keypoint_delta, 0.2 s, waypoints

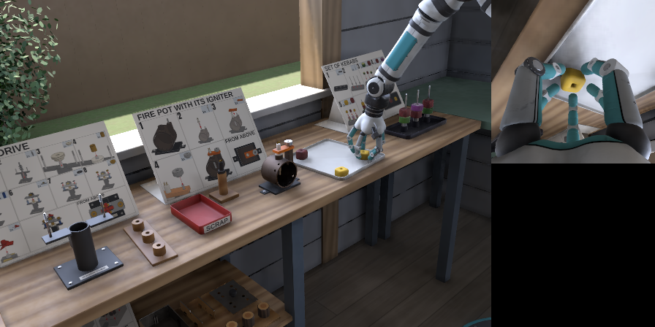R 379 635 1507, -14 98 15, -49 -20 85, 51, tips 0 -34 146, 32 -10 147, 20 27 147, -20 27 147, -32 -10 147. Base. Camera 665, -3 40 92, 100 7 0

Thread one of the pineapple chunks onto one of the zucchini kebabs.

R500503500494498510506503491t500507500i493502500m496494500r505494500l507503500 B500500500
